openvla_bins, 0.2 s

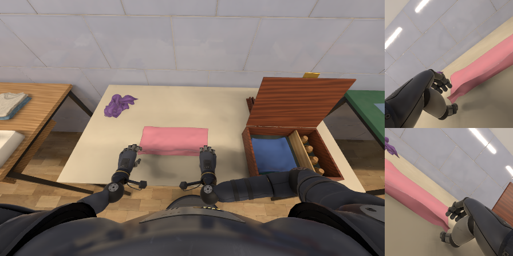R 53 145 703, 1 2 100, 1 -100 2, 39, tips 14 20 124, 21 74 126, 4 74 125, -13 74 122, -28 76 109. L -276 140 707, 1 2 100, -2 100 -2, 39, tips 15 -20 124, 21 -74 125, 4 -74 125, -13 -74 122, -28 -76 109. Base. Head 0 57. Camera 707, 0 -54 -84

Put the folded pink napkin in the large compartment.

129 133 119 125 125 124 108 128 127 128 128 129 128 128 128 128 128 129 128 128 129 128 126 132 119 124 130 133 109 128 129 128 128 127 128 128 127 128 128 128 128 128 128 128 128 128 128 128 128
